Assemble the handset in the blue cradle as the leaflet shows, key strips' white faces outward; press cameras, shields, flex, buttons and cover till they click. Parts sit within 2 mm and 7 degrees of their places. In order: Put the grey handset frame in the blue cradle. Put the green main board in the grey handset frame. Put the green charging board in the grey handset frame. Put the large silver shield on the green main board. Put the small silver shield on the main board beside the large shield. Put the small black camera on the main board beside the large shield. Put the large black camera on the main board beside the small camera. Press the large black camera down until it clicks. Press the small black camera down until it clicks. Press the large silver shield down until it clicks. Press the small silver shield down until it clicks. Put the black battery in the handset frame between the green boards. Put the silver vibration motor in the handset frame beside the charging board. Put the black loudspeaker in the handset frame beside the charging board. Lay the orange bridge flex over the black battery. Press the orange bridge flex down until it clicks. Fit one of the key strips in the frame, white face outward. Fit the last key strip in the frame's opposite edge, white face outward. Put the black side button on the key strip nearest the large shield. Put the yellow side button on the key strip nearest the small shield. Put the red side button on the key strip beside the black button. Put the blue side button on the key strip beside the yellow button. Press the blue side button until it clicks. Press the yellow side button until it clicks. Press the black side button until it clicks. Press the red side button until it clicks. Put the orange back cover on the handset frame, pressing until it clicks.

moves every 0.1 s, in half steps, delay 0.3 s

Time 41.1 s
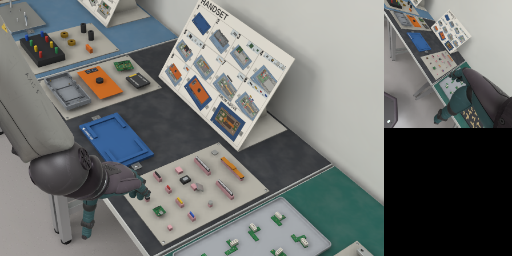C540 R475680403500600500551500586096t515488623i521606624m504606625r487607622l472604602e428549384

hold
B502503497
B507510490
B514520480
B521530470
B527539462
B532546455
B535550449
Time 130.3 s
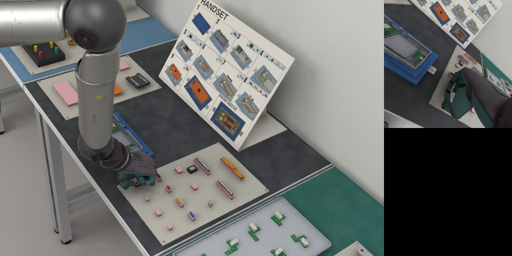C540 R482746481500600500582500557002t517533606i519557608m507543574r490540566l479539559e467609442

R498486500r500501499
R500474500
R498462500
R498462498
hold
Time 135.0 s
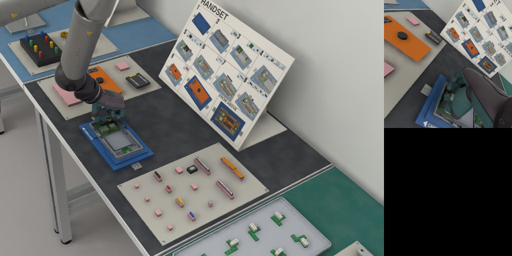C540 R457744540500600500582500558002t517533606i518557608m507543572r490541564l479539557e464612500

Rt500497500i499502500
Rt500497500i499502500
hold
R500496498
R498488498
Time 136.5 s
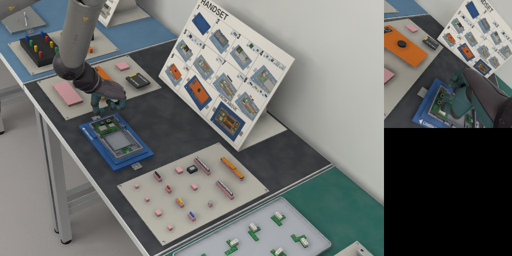C540 R457736540500600500582500558009t517530607i518564608m507543573r490541566l478539559e461603499

Rm500500501
hold
Rt515508502i499509505m499498506r500500502
Rt536524499i497533511m498514534r500499518l501499507
Rt545541487i503560502m497559550r496527549l496509531
Rt531551474i508564484m498603523r493580544l486547543
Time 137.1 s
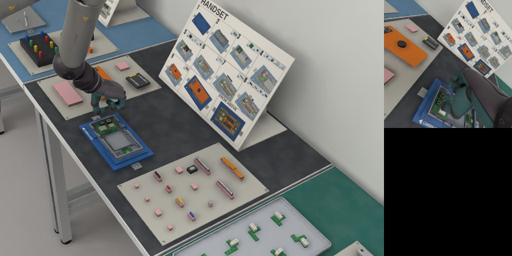C540 R457736540500600500582500558007t521532608i517566610m506542576r490541566l478539559e461603499

Rt503551466i508542479m500589495r493598512l480580518
Rt491534477i507518486m501546480l483567496
Rt493516486m501510492l493531486
Rt495501500i498489511m500491506r500503497l499507494
Rt496484510i491459527m499454518r502471515l502491506
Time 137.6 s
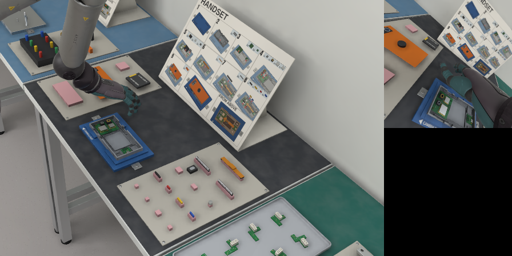C540 R457736540500600500582500558029t562599576i524641600m504646610r483634608l460611596e461603499

Rt488469515i492427527m500411498r504427510l508459513
Rt477458508i496424513m502414460r507410472l516428492
Rt469458496i499452501m503450453r506437448l516437463
Rt479472494r503477460l519471461
Rt488485495m500498492l505495478
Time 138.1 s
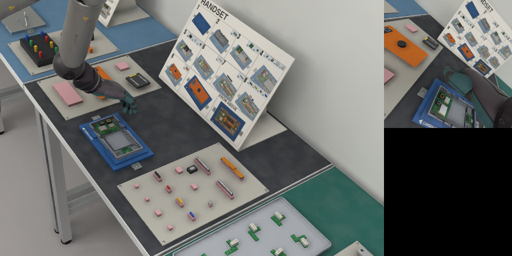C540 R457736540500600500582500558000t545574587i517572629m504557607r487562610l459567602e461603499

Rt495497498i500496499m500499495r500500494l500499494
R502498498502500498500t497498499i500496499m500500496l500500496
R503494491505500493500
R506488485510500486500l500501498e513514480
R508484474514500477500e520526472
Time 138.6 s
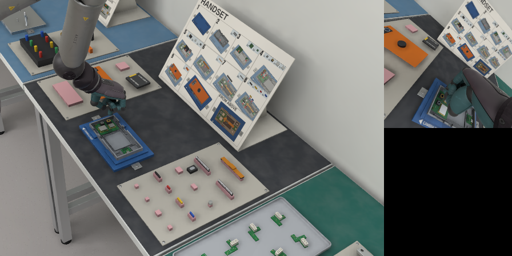C540 R457736540500600500582500558000t522546581i517550625m506543575r490540567l478538562e461603499

R509482466519500470500i500499500
R510484462525500465500
R512490462527502465500
R512496462527502465500
R510502464523502468500
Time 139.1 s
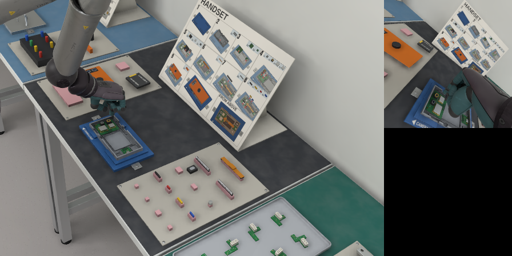C540 R459733536513599508581485557000t521544580i517548625m506544574r490540566l478539560e464606495

R509504470520500472500
R506506477515500479500
R504504485510500486500
R501502492
hold
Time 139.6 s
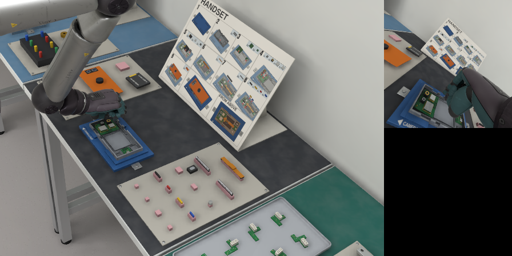C540 R463733530534591523575459552000t521544580i517547624m506544574r490540566l478539560e468620492

hold
hold
R491506508
R482514515
R475520520
R475522520
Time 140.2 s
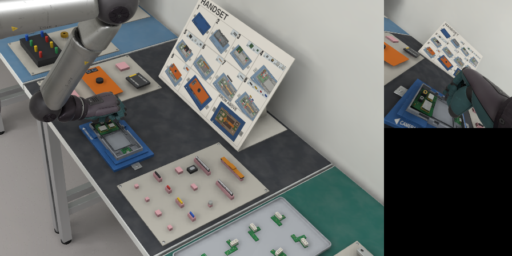C540 R463733529538589526573454551000t521544580i517547624m506544574r490540566l478539560e468625492

R482524513
R489524508
R496522503
R498520498
R500514498
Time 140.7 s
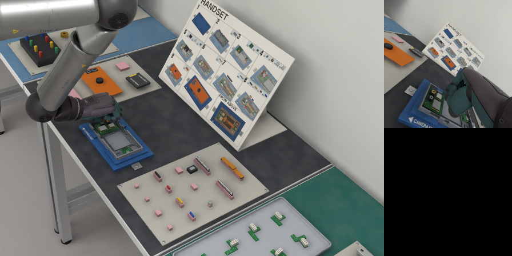C540 R459737533538589526573454551000t521544580i517547624m506544574r490540566l478539560e467631495

hold
R500502500
R500502500
R500502502
R501502504i500502501
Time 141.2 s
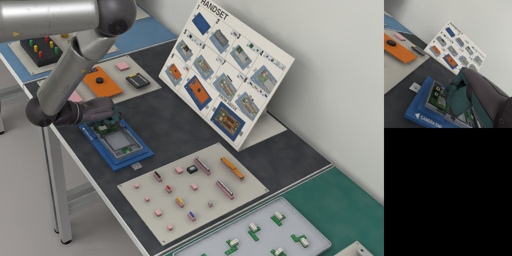C540 R459740533538589526573454551000t521544580i517547624m506544574r490540566l478539560e467633496

hold
R501502504
hold
R501504504
hold
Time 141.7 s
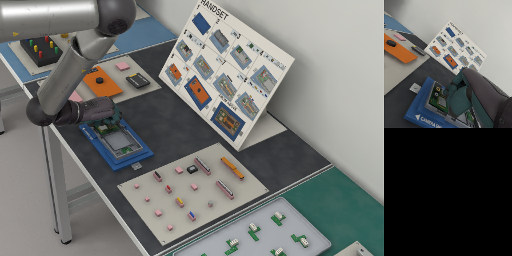C540 R459740534538589526573454551000t521544580i517548624m506544574r490540566l478539560e467633496

R498498500i500499500
R497492496
R499484494
R502472489e506474487
R508462485
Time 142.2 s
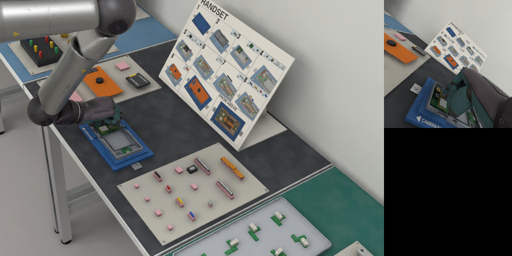C540 R460741535538589526573454551000t521544580i517549625m506544574r490540566l478539560e467633496

R511456482
R513460482
R508472487
hold
R501494496
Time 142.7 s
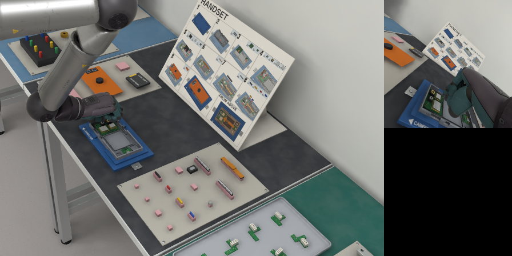C540 R460736533538589526573454551000t521544580i518547624m506544574r490540566l478539560e468628494

hold
hold
hold
R488510514
R476522528
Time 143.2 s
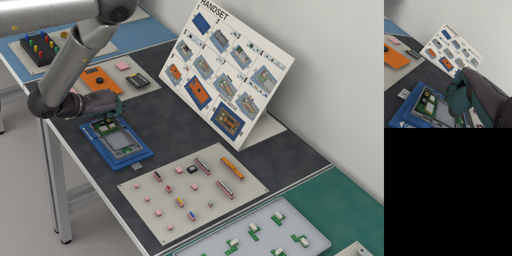C540 R462732531538589526573454551000t521544580i518547624m506544574r490540566l478539560e468624493

R468530538
R468532538
R476530526
R486526514
R494524503
R498522498
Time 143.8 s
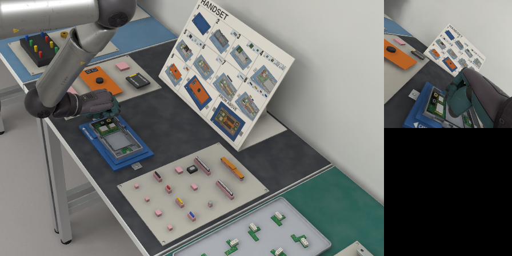C540 R458736536538589526573454551000t521544580i518547624m506544574r490540566l478539560e467630497

R500522498
R500522498
R500526498
R500528498498500502500
R500530498
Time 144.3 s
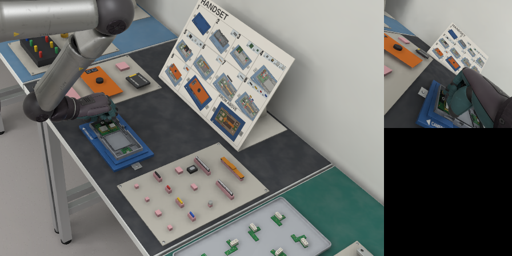C540 R456741538538589527573454550000t521544580i517547624m506544574r490540566l478539560e465635499

R502526498i499500500
R502514500i500499500
R504502499e503492495
R504492499i500496499e506486489
R502484500e506482489
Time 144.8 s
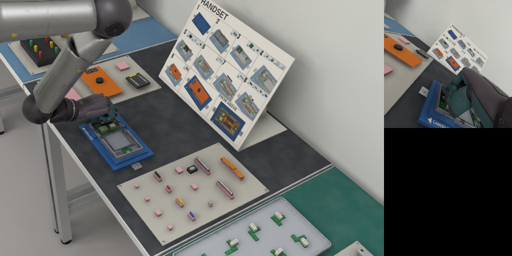C540 R456741538539588527572453550000t521544580i517550625m506544574r490540566l478539560e465636499

R500480498i500497499e503480495
R497478496
R490482489i500501500
R484490487
R479496483
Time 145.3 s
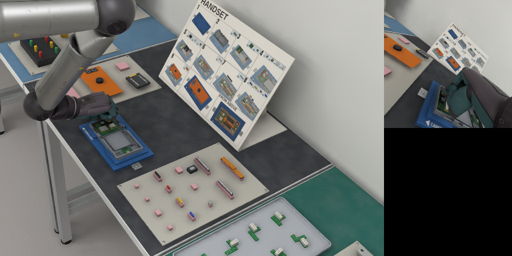C540 R456739538537589526573455551000t521544580i517546624m506544574r490540566l478539560e466633498

R477500484
R482506487
R488514492
R495522495
R498524498
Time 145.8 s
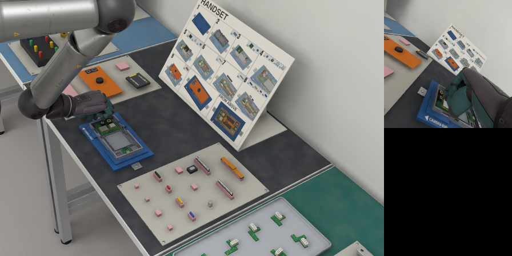C540 R453738536537589526573455551000t521544580i518545624m506544574r490540566l478539560e466634498

R500522498
R498522498
R500526498
R500530498i499502501
hold
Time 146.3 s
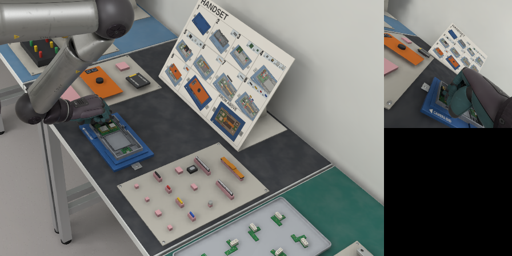C540 R452741535538589526573454551000t521544580i518546624m506544574r490540566l478539560e465638499

R502528500i499503501
R504516501i500501500
R504502501i500499500
R506492501
R504484499
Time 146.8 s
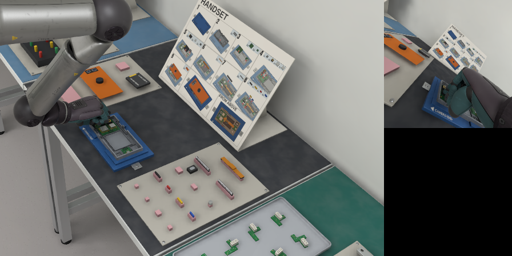C540 R451741535538588527573453550000t521544580i517550625m506544574r490540566l478539560e465639499

R502480500i500499500
R498478498
R498484498
hold
hold
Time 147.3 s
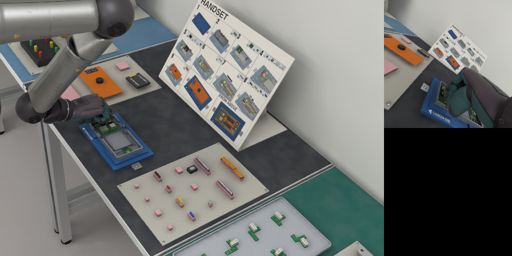C540 R452739535537589526573455551000t521544580i517548625m506544574r490540566l478539560e466635499

hold
R502498488
R506498477
R509500468
R509502468
